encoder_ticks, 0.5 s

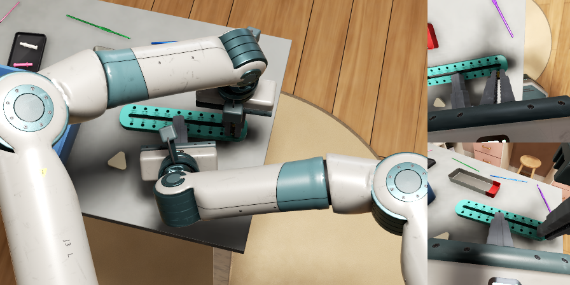R joints 85 -15 -103 85 -146 81 -81, 617 274 33, 77 17 -62, 22 -98 0, 0. L joints 108 28 -121 94 107 -68 57, 617 170 46, 0 0 -100, 0 -100 0, 7. Torso joints 565. Camera 122 130 1135, 39 6 -92, 15 -99 0
3010,1878,872,3020,388,2972,1130,0,3281,2370,669,3114,3265,1269,2700,7,565

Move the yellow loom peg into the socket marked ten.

3001,1878,869,3006,402,2961,1119,0,3278,2369,670,3110,3265,1269,2696,0,563
